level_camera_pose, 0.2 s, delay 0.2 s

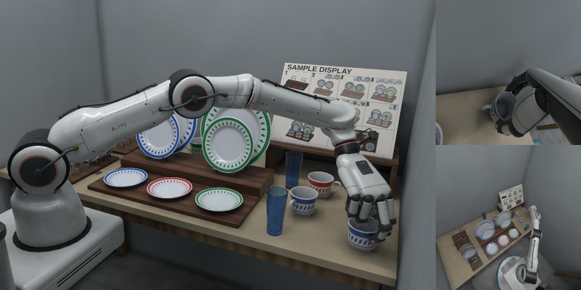R 389 545 853, 1 100 -1, 34 -1 -94, 72, tips 21 16 177, 34 109 178, 9 110 178, -14 58 84, -30 57 76. Base. Camera 1367, 0 35 94, 100 -1 0
R597636463501600499534499406072t500500500i500500500m500500500r500500500l500500500 B500500500

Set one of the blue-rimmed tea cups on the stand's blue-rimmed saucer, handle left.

R597636463501600499534499406057t500516499i500492499m500492498r499501496l500501496
